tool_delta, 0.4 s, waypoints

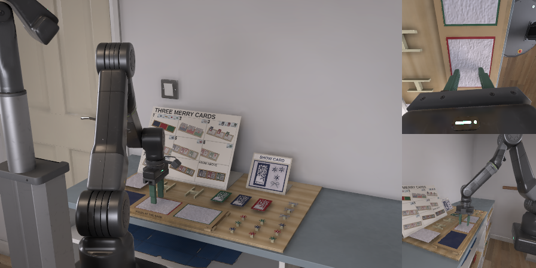R -169 708 1502, 0 100 0, -38 0 -92, 44. Base. Camera 756, 0 30 95, 100 2 0

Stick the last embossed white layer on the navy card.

R467468484500500466560 B500500500
